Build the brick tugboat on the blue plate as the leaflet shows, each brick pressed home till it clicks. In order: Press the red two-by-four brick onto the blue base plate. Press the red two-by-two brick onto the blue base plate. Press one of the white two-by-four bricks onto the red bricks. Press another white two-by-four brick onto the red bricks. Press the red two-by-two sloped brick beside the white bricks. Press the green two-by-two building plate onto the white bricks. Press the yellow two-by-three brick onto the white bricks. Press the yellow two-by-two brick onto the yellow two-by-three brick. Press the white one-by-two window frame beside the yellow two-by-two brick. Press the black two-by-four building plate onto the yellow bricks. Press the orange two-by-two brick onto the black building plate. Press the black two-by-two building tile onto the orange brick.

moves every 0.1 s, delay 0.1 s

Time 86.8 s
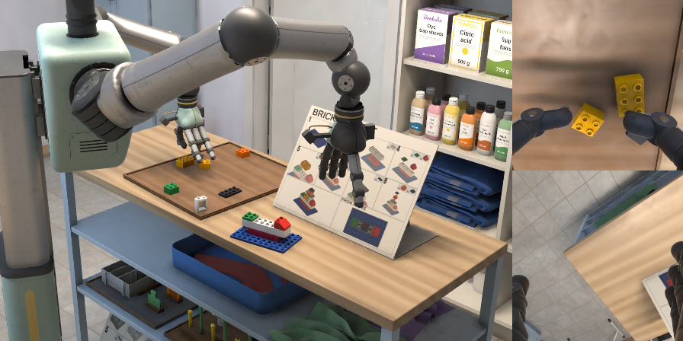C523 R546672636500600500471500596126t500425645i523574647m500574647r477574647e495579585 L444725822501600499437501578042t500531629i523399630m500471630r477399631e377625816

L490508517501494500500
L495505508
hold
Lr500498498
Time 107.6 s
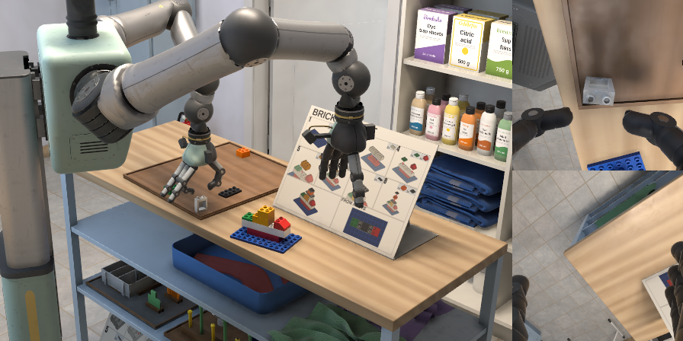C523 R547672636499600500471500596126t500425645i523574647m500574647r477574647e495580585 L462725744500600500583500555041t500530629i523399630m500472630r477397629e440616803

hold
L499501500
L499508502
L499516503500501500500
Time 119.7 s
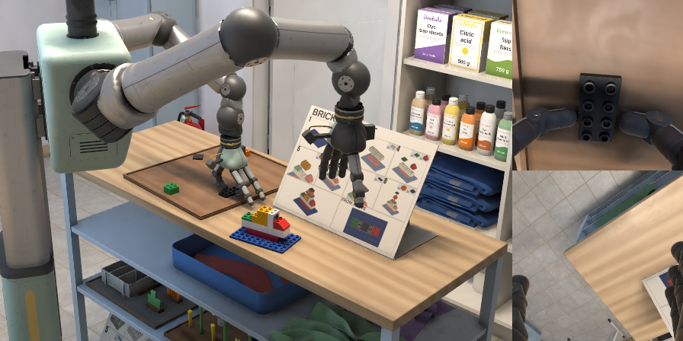C523 R546672636500600500471500596126t500425645i523574647m500574647r477574647e495580585 L481740774500600500427500569028t500524629i523398629m500478630r477397629e429629809

Lt500493497i500506505m500512494r500506505
Lt500491497i500506505m500513494r500506505
Lt500491497i500506505m500513495r500506505
Lt500490497i500506505r500506505
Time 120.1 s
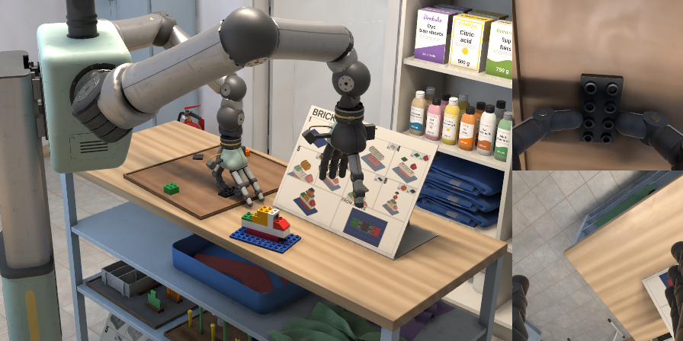C523 R546672636500600500471500596126t500425645i523574647m500574647r477574647e495579585 L481740774500600500427500569026t500523628i523403634m500480629r477403634e429629809

Li500507505r500507505
Li500507505m500514494r500507504
Lr500507504
Li500505503r500507504
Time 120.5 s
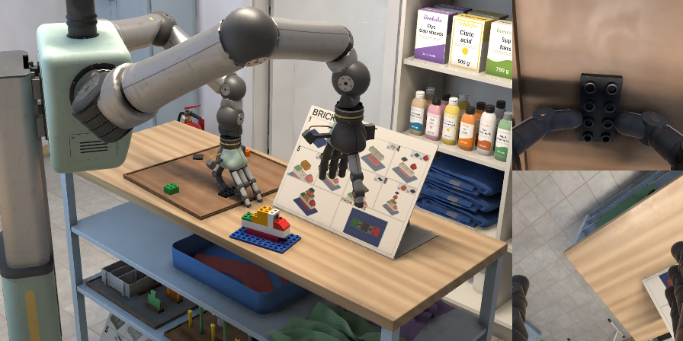C523 R546672636500600500471500596126t500425645i523574647m500574647r477574647e495579585 L481740774500600500427500569025t500523628i523410639m500480629r477411640e429629809

L499498500i500503502r500507504
L499494499
L499486499i500503502r500507504
L500478497500501500500e501488500
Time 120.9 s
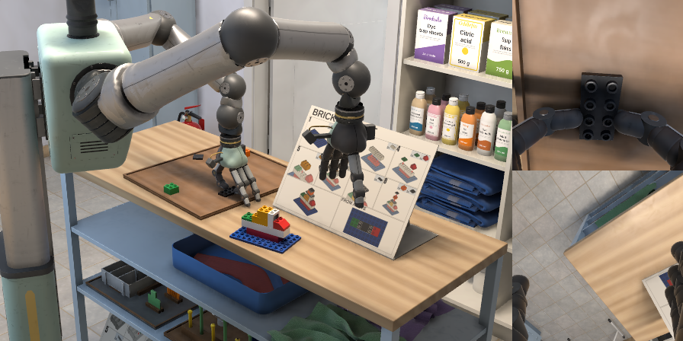C523 R547672636499600500471500596126t500425645i523574647m500574647r477574647e495580585 L481737774500600500427500569025t500523629i523413641m500480630r477418643e428628810

L503472490500506500500t500489495i500501500m500516493r500504502e506484498
L505470483501511500500
L507474477501515500500
L510479473500517500500i500503502r500501500
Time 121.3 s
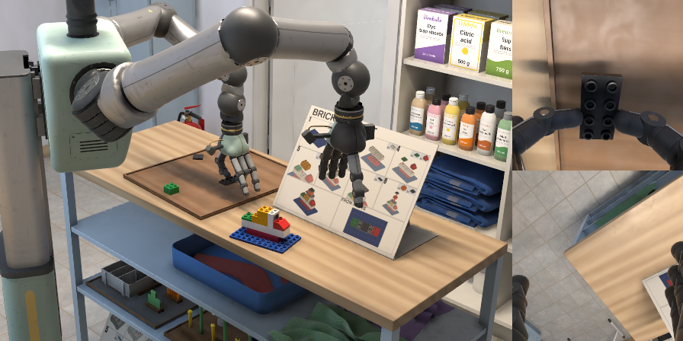C523 R546672636500600500471500596126t500425645i523574647m500574647r477574647e495579585 L483726768500600500438500579025t500523629i523414642m500480630r477421645e431621808

L511484470500518501500t500489494i500505502
L511487469500518500500
L511489469499517500500
L511490468499518500500i500503501e527493480
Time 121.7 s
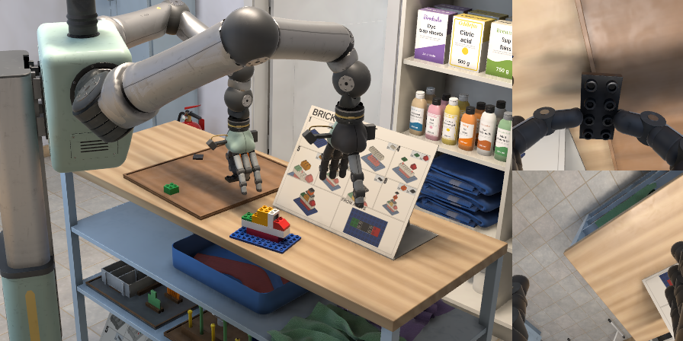C523 R547672636500600500471500596126t500425645i523574647m500574647r477574647e495579585 L488720755500600500461500592025t500523629i523420644m500480630r477422645e441619802

L511490468500518500500e528491478
L511489468500518500500
L511490468500518500500
L511490468500518500500
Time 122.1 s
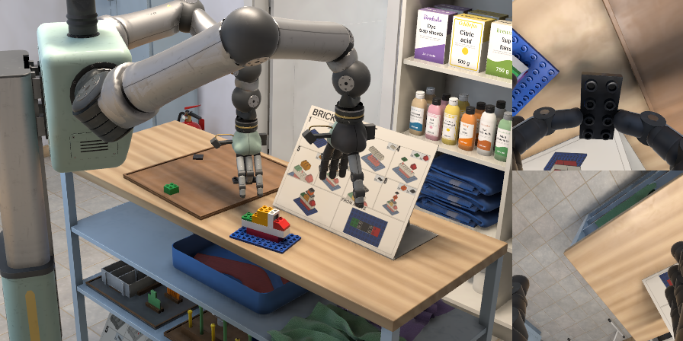C523 R547672636500600500471500596126t500425645i523574647m500574647r477574647e495579585 L494716741500600500488500599025t500523629i523422645m500480630r477422645e452615793

L511490469500517500500
L511490469499517500500
L512490468499518500500e521487472
L511490469500518500500e520479469
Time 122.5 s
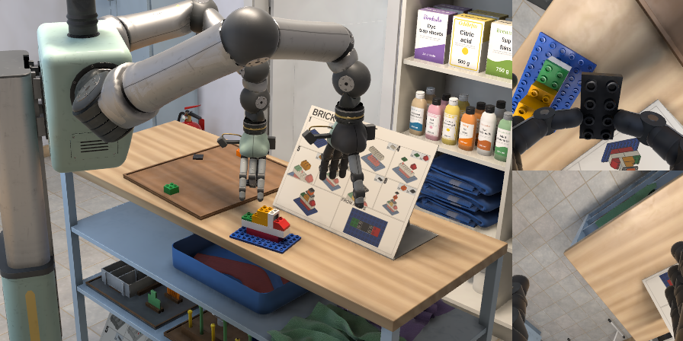C523 R547672636500600500471500596126t500425645i523574647m500574647r477574647e495579585 L499712727499600499515501599025t500523629i523422645m500480630r477422645e461611783

L511492469500518500500e519484468
L510496469500518500500e517492470
L510504471500517500500
L509512475500517500500
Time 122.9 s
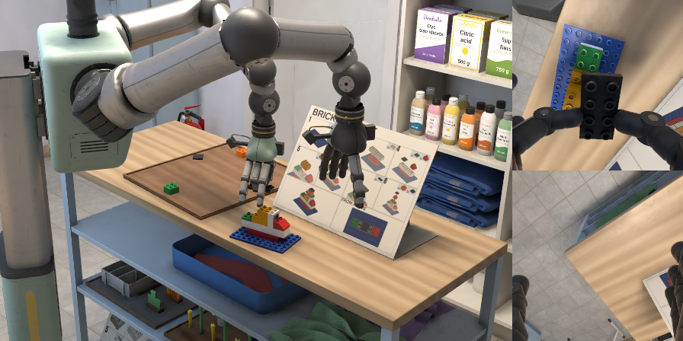C523 R547672636500600500471500596126t500425645i523574647m500574647r477574647e495579585 L505711712498600500544501590025t500523629i523422645m500480630r477422645e469607769

L505517485500512499500
L501517494499508499500
L499510500
hold
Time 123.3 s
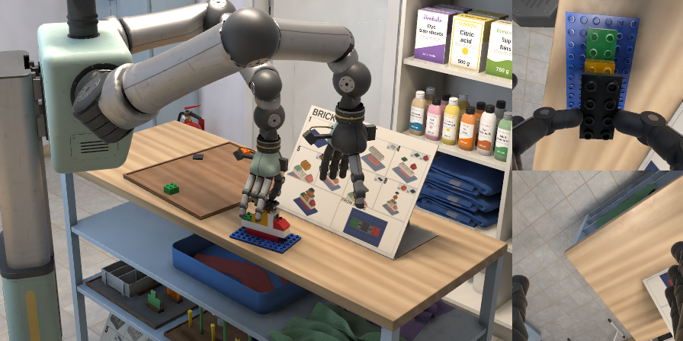C523 R547672636499600500471500596126t500425645i523574647m500574647r477574647e495579585 L506717709499600500553501585025t500523629i523422645m500480630r477422645e472611764

L498499501
hold
hold
hold
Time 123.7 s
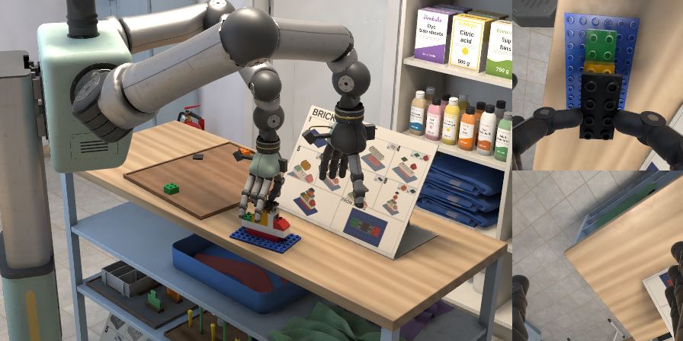C523 R547672636500600500471500596126t500425645i523574647m500574647r477574647e495579584 L506717709499600500553501585025t500523629i523422645m500480630r477422645e472611764

hold
L498500502
hold
hold
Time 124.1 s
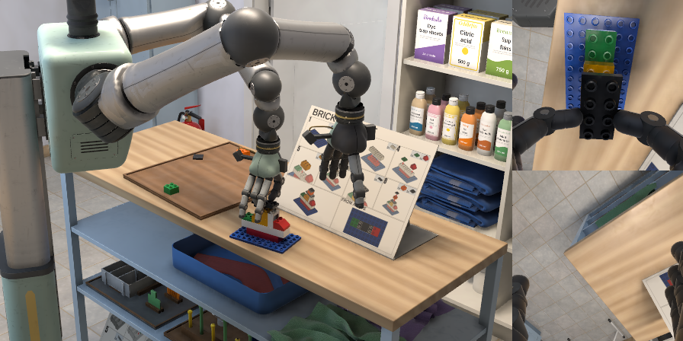C523 R547672636500600500471500596126t500425645i523574647m500574647r477574647e495579584 L506717709499600500553501585025t500523629i523422645m500480630r477422645e472611765

hold
L500501498503500498500
L500503497505500497500
L499503498
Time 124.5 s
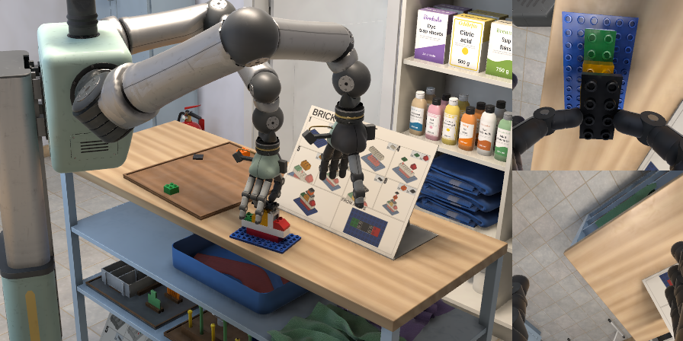C523 R547672636500600500471500596126t500425645i523574647m500574647r477574647e495579584 L507718709501600503553497585025t500523629i523422645m500480630r477422645e473611762

L499503500501499499500
L499504500
L498504501500500500500
hold
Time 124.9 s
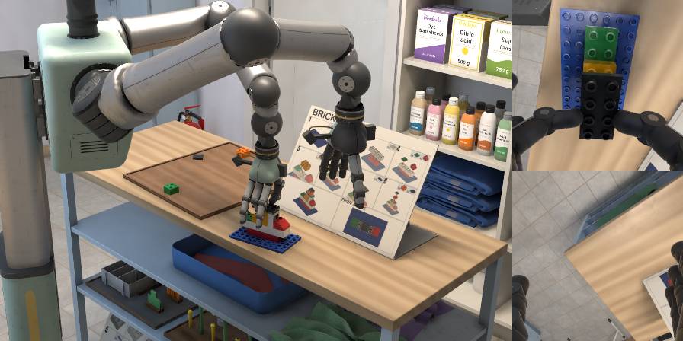C523 R547672636500600500471500596126t500425645i523574647m500574647r477574647e495579585 L507720708502600504552495585025t500522629i523422645m500480630r477422645e473612761

hold
L498505501
L497508501
L497511501
L497513502m500515494
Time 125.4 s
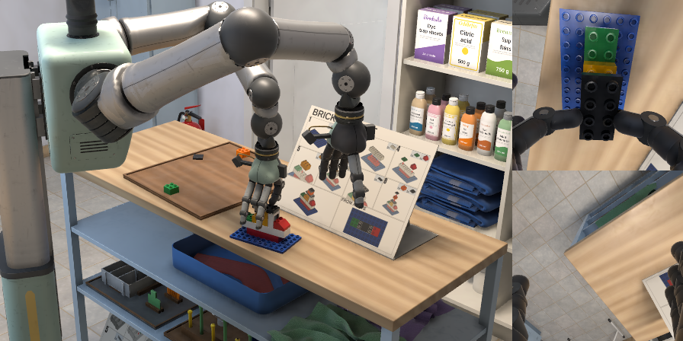C523 R546672636500600500471500596126t500425645i523574647m500574647r477574647e495579585 L507721708502600504552495585025t500523628i523422645m500480630r477422645e474613761

L497511502m500516493
L497511502
hold
hold
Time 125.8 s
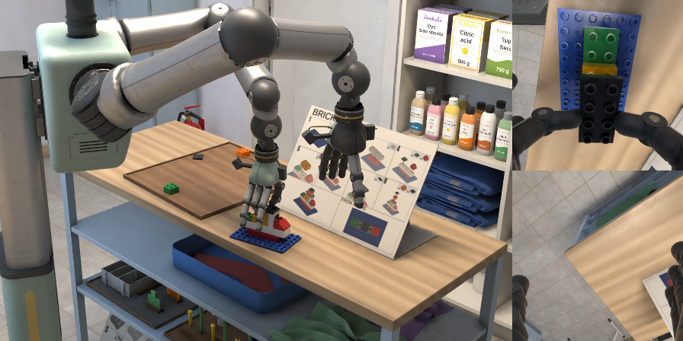C523 R546672636500600500471500596126t500425645i523574647m500574647r477574647e495579585 L507722708502600504552495585026t500523627i523422645m500479628r477422645e474613761

L497507501t500492498m500513496
L497504501t500497499m500505499
L498502500t500501500m500501500
L498500500m500499500
L498499501t500501500
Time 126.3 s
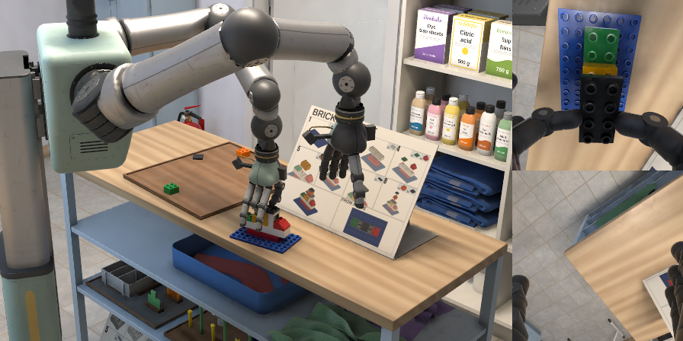C523 R547672636499600500471500596126t500425645i523574647m500574647r477574647e495579585 L507721708502600504552495585027t500524626i523422645m500479629r477422645e474613761

L498498501t500501500m500499500
L498496501t500504501m500497500
L498492502t500507503i500492496m500493501r500492496
L498485507t500505501i500487493r500484491
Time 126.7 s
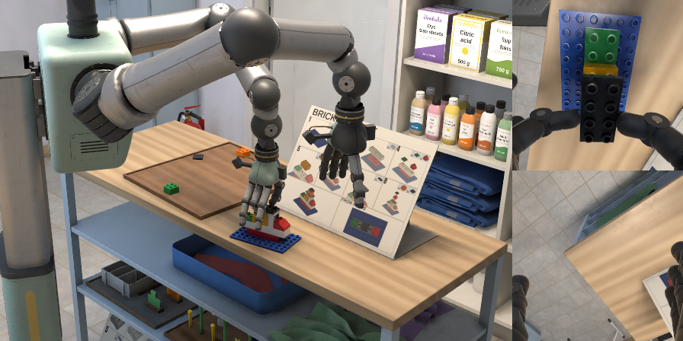C523 R547672636500600500471500596126t500425645i523574647m500574647r477574647e495579584 L506720708502600504552495585031t500526627i523422645m500477629r477422645e473612761

L497481516500499500500t500504501i500486492m500496501r500483490
L494485532500495500500i500487491m500498501r500485490e487488524
L492491545500490500500t500501501i500489492r500489492e481492535
L492497552499487500500i500492494e478499538
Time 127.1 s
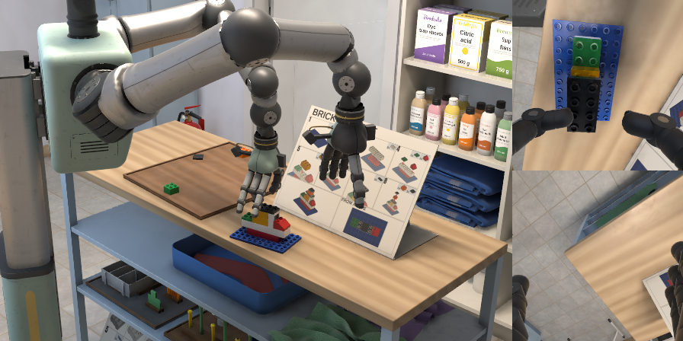C523 R547672636500600500471500596126t500425645i523574647m500574647r477574647e495579584 L505714721501600505546495589041t500531628i523404634m500472630r477402633e467607772

L492501553499486500500i500495496r500496497e476501537
L492503552500486500500i500496497e475502535
L492502550500487500500e475503531
L491502551500487501500r500499499e475503528
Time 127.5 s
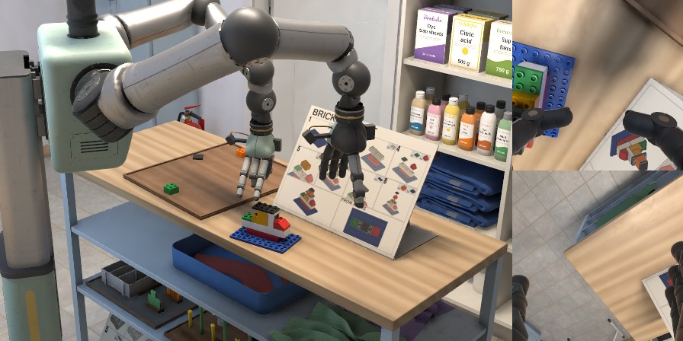C523 R547672636499600500471500596126t500425645i523574647m500574647r477574647e495579584 L502714741501600504529496596041t500531629i523398630m500472630r477399630e456608788

L492502551500486500500e474502526
L492502552500486500500
L492503552499487500500r500498498
L492503551499487500500
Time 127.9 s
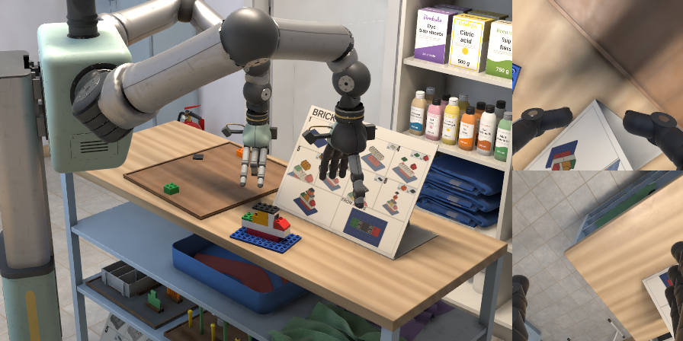C523 R547672636500600500471500596126t500425645i523574647m500574647r477574647e495579584 L499716763500600503509497600041t500531629i523397629m500472630r477399631e443609800

L492503550500487500500
L492502551501486500500e480504513
L492502551500486500500e481502511
L493502550500487499500e482503510
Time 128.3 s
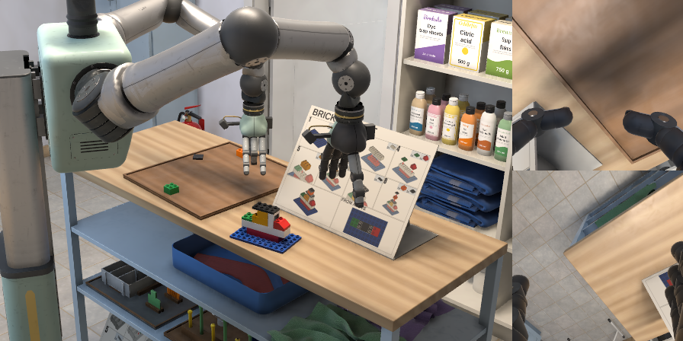C523 R547672636500600500471500596126t500425645i523574647m500574647r477574647e495579584 L495717789499600501485498599041t500531629i523397629m500472630r477399631e433611806

L492502550500487499500e485505508
L492502550500487500500e489507506
L492502550500487500500e489511506
L492502551500486500500e491511505
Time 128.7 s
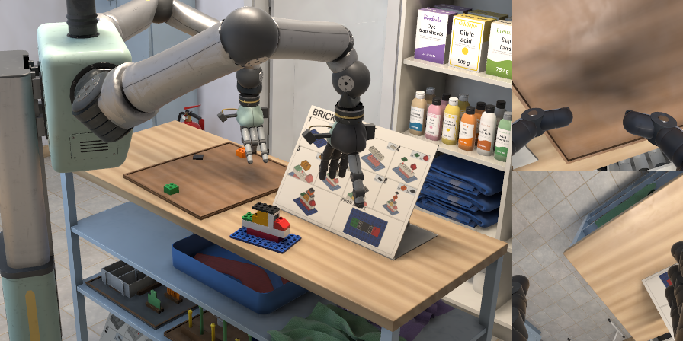C523 R546672636500600500471500596126t500425645i523574647m500574647r477574647e495579584 L492718808499600501468499595041t500531629i523397629m500472630r477399631e425614810

L492502551500486500500
L493502551501487500500
L492504550501487499500
L493508546500487499500
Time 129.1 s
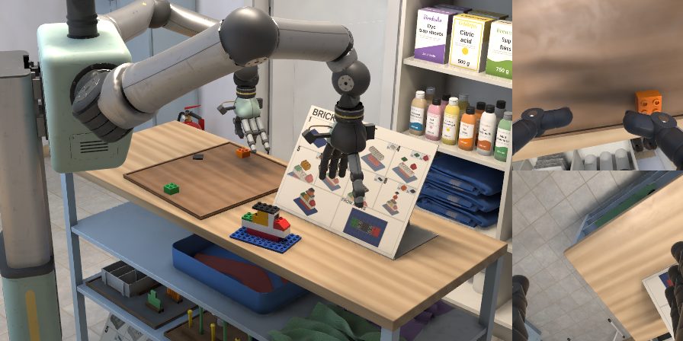C523 R546672636500600500471500596126t500425645i523574647m500574647r477574647e495579585 L489720834500600500447500585041t500531629i523397629m500472630r477399631e424618811

L493511541500489500500
L496515526501492500500
L497516512501495500500
L498510503
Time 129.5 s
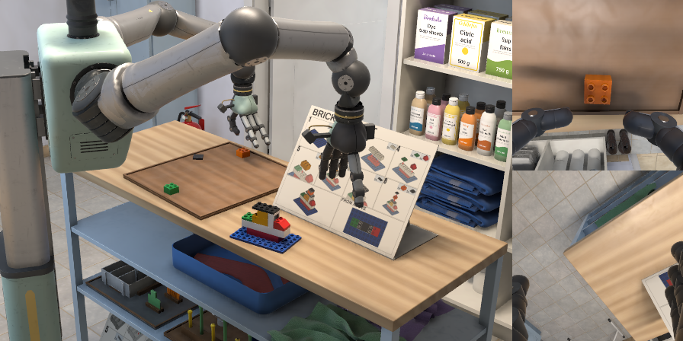C523 R547672636500600500471500596126t500425645i523574647m500574647r477574647e495580585 L487727846499600499437500577041t500531629i523397629m500472630r477399631e429624809

L499502500501499499500
hold
hold
hold
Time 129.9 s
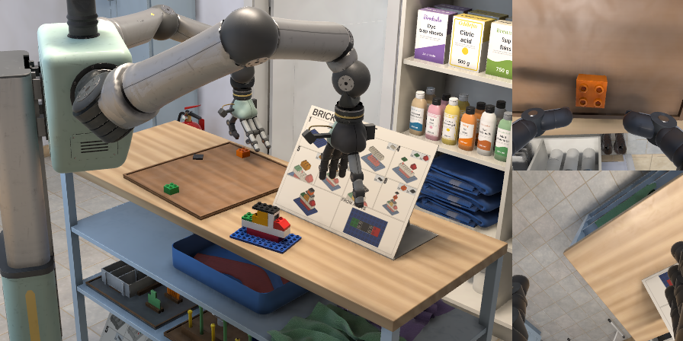C523 R546672636500600500471500596126t500425645i523574647m500574647r477574647e495579584 L487728847500600500436500577041t500531629i523397629m500472630r477399631e429624809

hold
L499499497
L499498496
hold
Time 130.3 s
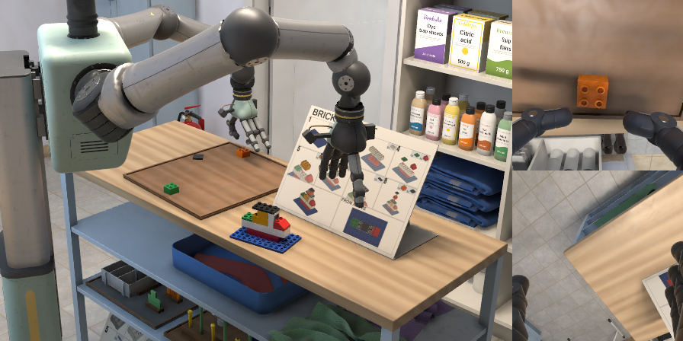C523 R547672636500600500471500596126t500425645i523574647m500574647r477574647e495579585 L487728846500600500436500577041t500531629i523397629m500472630r477399631e429624809

hold
L499499499
hold
L500503498
L500510497
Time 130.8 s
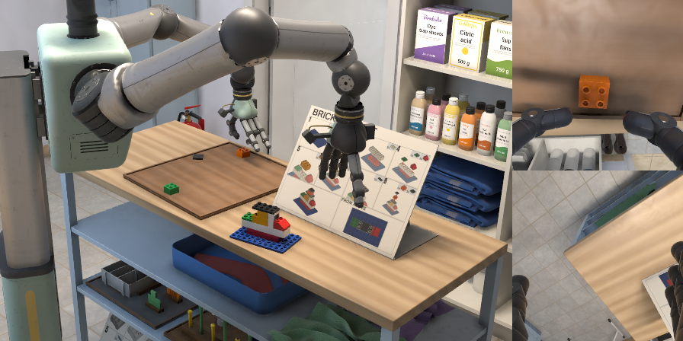C523 R546672636500600500471500596126t500425645i523574647m500574647r477574647e495579585 L487728846500600500436500577041t500531629i523397629m500472630r477399631e429624809

L500515496
L500517497
L499515498
L499512498
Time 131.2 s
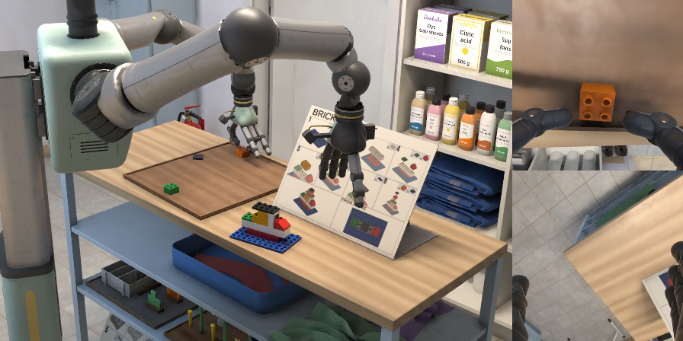C523 R546672636500600500471500596126t500425645i523574647m500574647r477574647e495579585 L487735845500600500436500577041t500531629i523397629m500472630r477399631e431629808

L499508499t500496500m500503500r500498498
L499504499t500493500m500506500
L499501498t500490500m500509500
L499500498t500497500m500502500r500498498
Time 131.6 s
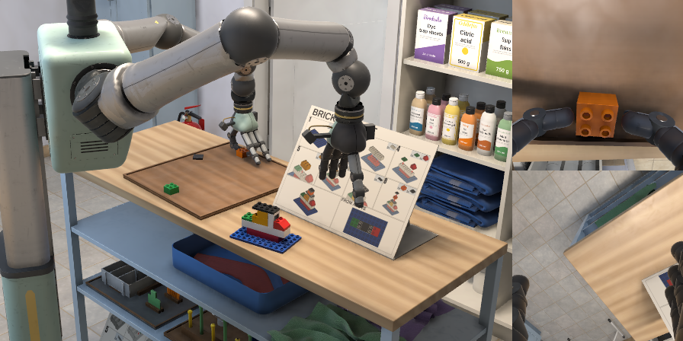C523 R546672636500600500471500596126t500425645i523574647m500574647r477574647e495579584 L487738845500600500436500577034t500527629i523397629m500475630r477400631e432631807

Lt500498498i500502501m500505498r500499499
Lt500495497i500504504m500510495r500502502
Lt500491495i500506505m500516492r500505504
L499494496i500506505r500507505
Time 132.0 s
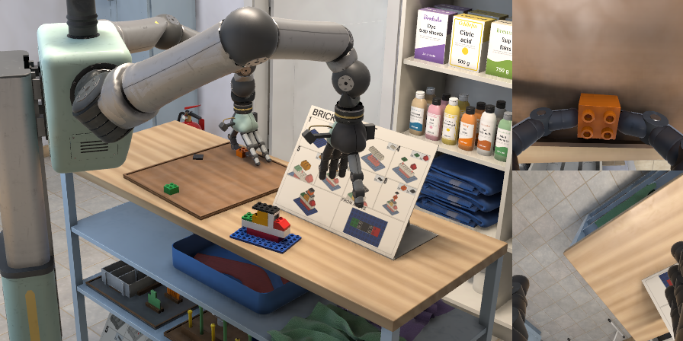C523 R546672636500600500471500596126t500425645i523574647m500574647r477574647e495579585 L487739845500600500436500577027t500524628i523400631m500479629r477401633e432631807

L500484489500501500500t500490496i500506505m500515494r500507505
L502477478500503500500i500506505r500507505
L503477463500508500500i500507505r500507504
L505482453500512500500m500516493r500507504
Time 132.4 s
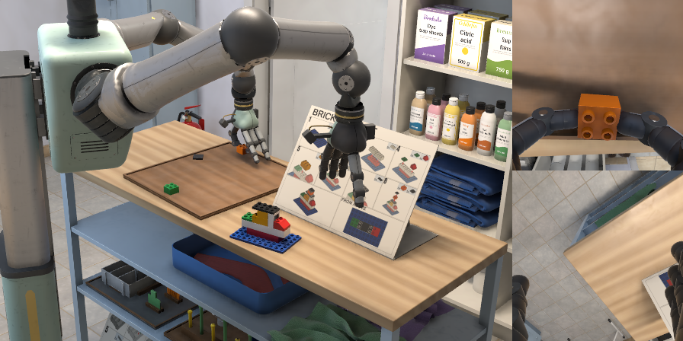C523 R546672636500600500471500596126t500425645i523574647m500574647r477574647e495579584 L488732839500600500439500579026t500523628i523407637m500479630r477410639e427625810

L506485448500513500500
L506487449500513501500i500503502r500506503
L506488448499513501500i500503502r500506503
L506488448499513500500
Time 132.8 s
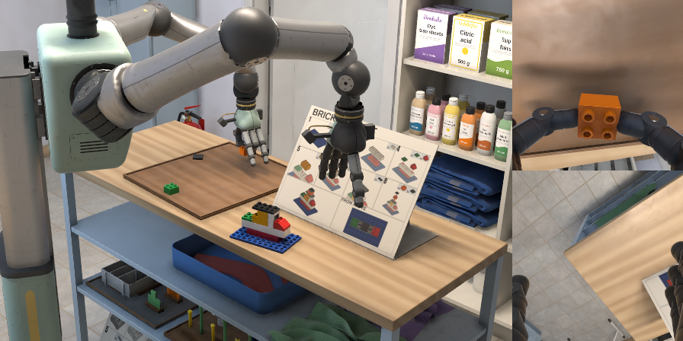C523 R546672636500600500471500596126t500425645i523574647m500574647r477574647e495580585 L491726817500600501456499590026t500523628i523412641m500479630r477417643e425621811

L506488448500513500500r500504502
L505488449500513500500e515492493
L506488448499513500500e520491490
L506488448499513501500
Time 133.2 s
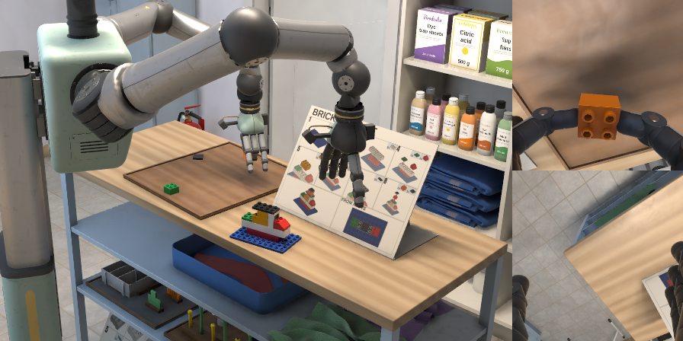C523 R546672636500600500471500596126t500425645i523574647m500574647r477574647e495579585 L494721794500600501475499597026t500523628i523414642m500479630r477421645e430618809

L505489449500513501500
L505489449500513500500
L506488449499513500500
L506487448499514500500e527492481
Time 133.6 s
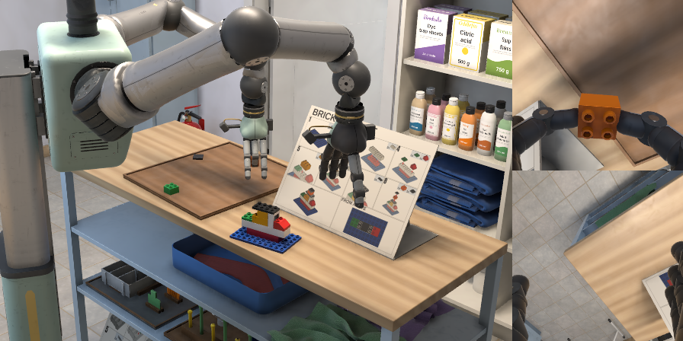C523 R547672636500600500471500596126t500425645i523574647m500574647r477574647e495579585 L497717772500600501494499600026t500523628i523414642m500479630r477422645e440616803

L505488449500513500500
L505488449500513500500e529488476
L506488449499513500500e531483470
L506489450500513500500e529486470
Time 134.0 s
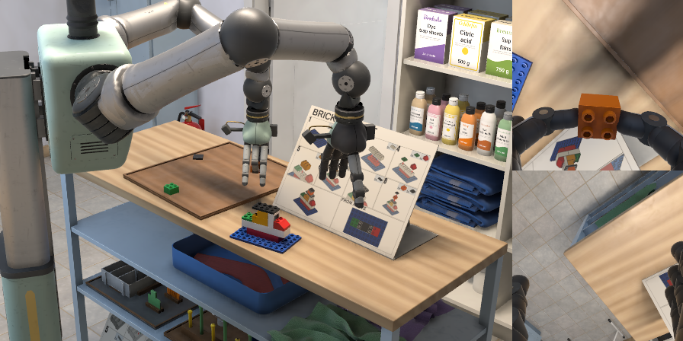C523 R547672636500600500471500596126t500425645i523574647m500574647r477574647e495579585 L500711750500600501515499599026t500523628i523414642m500479630r477422645e452610793

L505489449500513500500e528492468
L505488449499513500500e527493465
L505489450499513501500
L505495451500513500500
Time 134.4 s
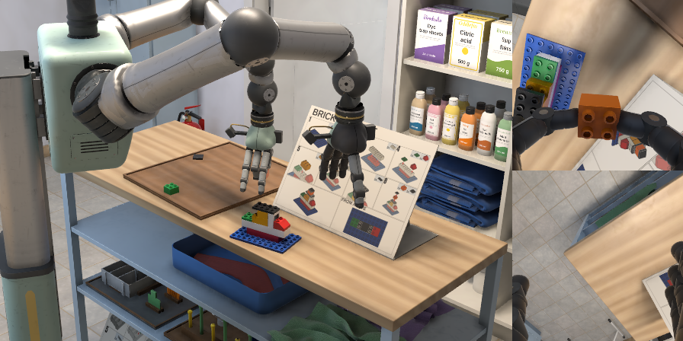C523 R547672636500600500471500596126t500425645i523574647m500574647r477574647e495579585 L504706724499600501537500593026t500523628i523414642m500479630r477422645e463606778

L504506456500512500500
L503514466500511500500
L502518482499507499500
L499517494499504499500
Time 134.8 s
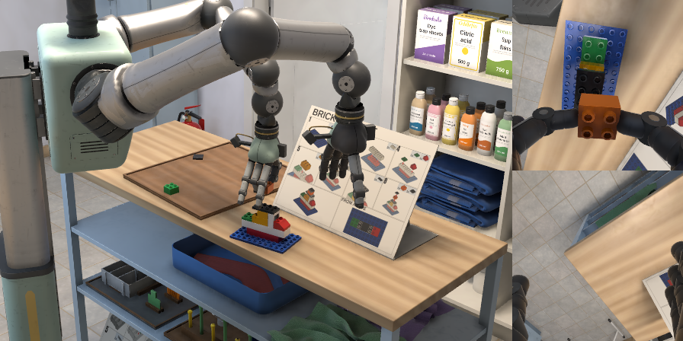C523 R547672636500600500471500596126t500425645i523574647m500574647r477574647e495579585 L506710710499600501550499587026t500523628i523414642m500479630r477422645e471610766

L498508501
hold
hold
hold
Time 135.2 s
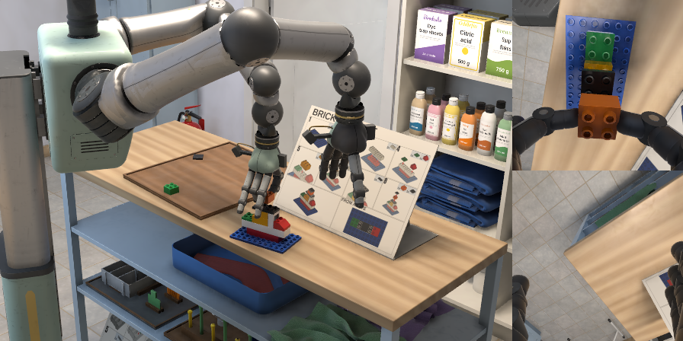C523 R547672636500600500471500596126t500425645i523574647m500574647r477574647e495579584 L506714710500600501552500586026t500523628i523414642m500479630r477422645e471611766

L499500500
hold
L498500502
L498500502
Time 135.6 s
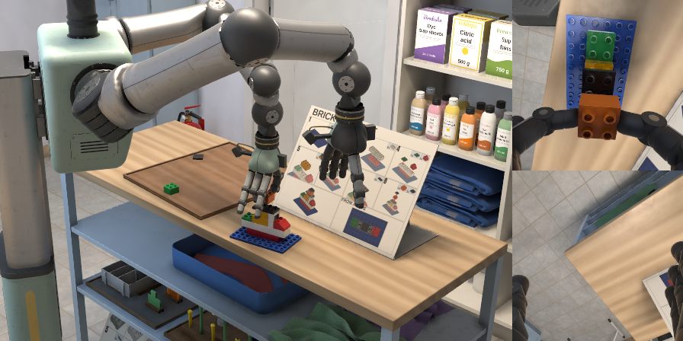C523 R547672636500600500471500596126t500425645i523574647m500574647r477574647e495579584 L506714709500600501552500586026t500523628i523414642m500479630r477422645e471611766

hold
hold
L499503499
L498506498499501499500
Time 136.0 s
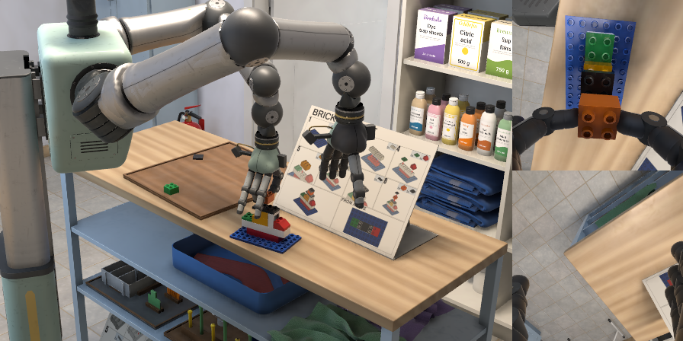C523 R547672636500600500471500596126t500425645i523574647m500574647r477574647e495579584 L506715709500600501552500586026t500523628i523414642m500479630r477422645e471612766

L498506499
L499504500499500499500
L499503500
L499503501
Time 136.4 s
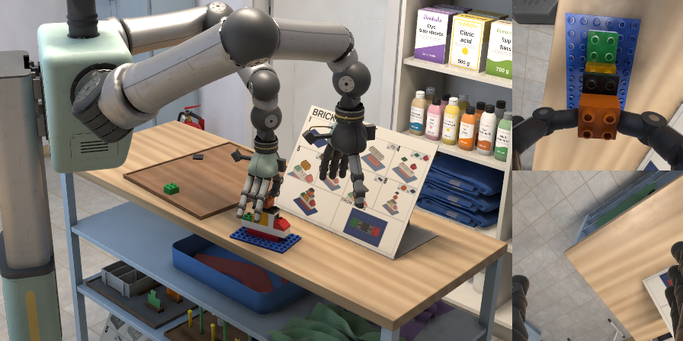C523 R547672636500600500471500596126t500425645i523574647m500574647r477574647e495579584 L506717709501600499552500585026t500523628i523414642m500479630r477422645e471614766

hold
hold
L498504501
L498507501
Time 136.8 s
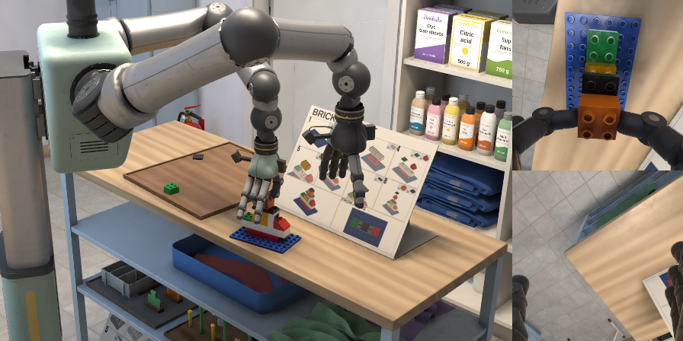C523 R547672636500600500471500596126t500425645i523574647m500574647r477574647e495579584 L506718709501600499552500585026t500523628i523414642m500479630r477422645e471614766

L498509502
L498510502
hold
hold
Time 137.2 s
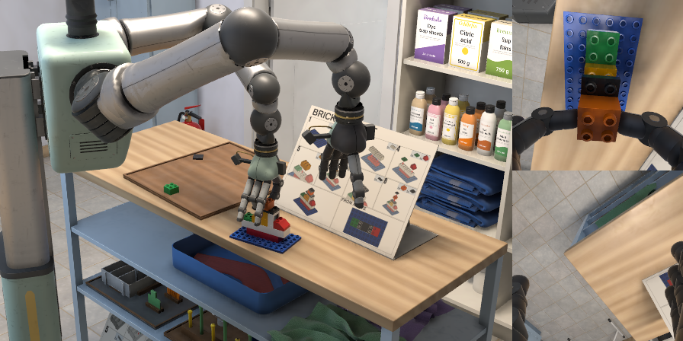C523 R546672636500600500471500596126t500425645i523574647m500574647r477574647e495579585 L506719709501600499552500585026t500523627i523414642m500479629r477422645e471615766

hold
L498504501t500495499m500509497
L498502501t500500501m500501500
L498501501t500501500m500500501
L498500501t500501500
Lt500501500m500499500
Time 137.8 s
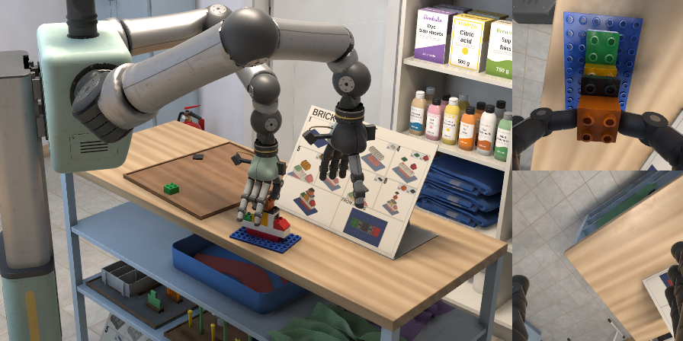C523 R547672636499600500471500596126t500425645i523574647m500574647r477574647e495579585 L506719709501600499552500585028t500524627i523414642m500478629r477422645e472615766

L498498500t500501500
L499495500t500506501i500499499m500495499r500498499
L498492502t500507502i500491494m500494500r500487493
L492489509500501500500t500506501m500495501r500484490e495490508
